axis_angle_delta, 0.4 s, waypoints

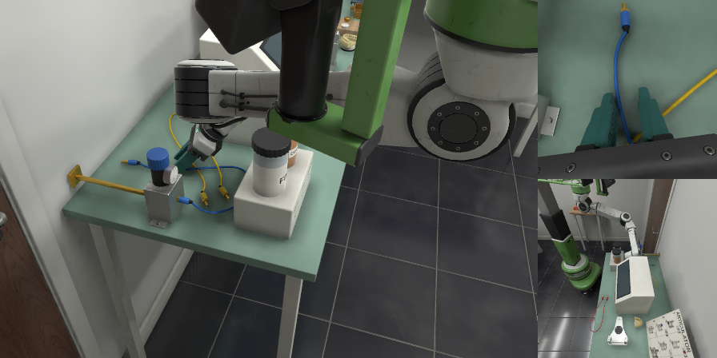R 924 -113 883, 52 35 -78, 56 -83 0, 28. Base. Camera 267 530 1644, 39 -64 -67, -83 -56 4

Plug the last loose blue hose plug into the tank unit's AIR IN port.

position: 2.9 2.6 9.0; rotation: 0.45 -0.55 0.70 15.2
base: 0.0 0.0 0.0
